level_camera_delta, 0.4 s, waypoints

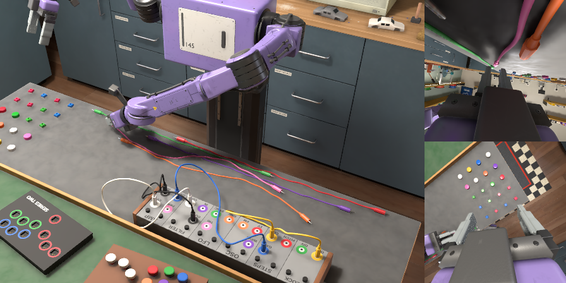R -555 721 1463, -34 90 -26, -60 0 80, 94. L -317 938 1307, -55 57 61, -74 0 -67, 20. Base. Camera 972, 0 62 79, 100 0 0

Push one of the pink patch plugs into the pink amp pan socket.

R500500500499499500500 L494516507500500500500 B500500500
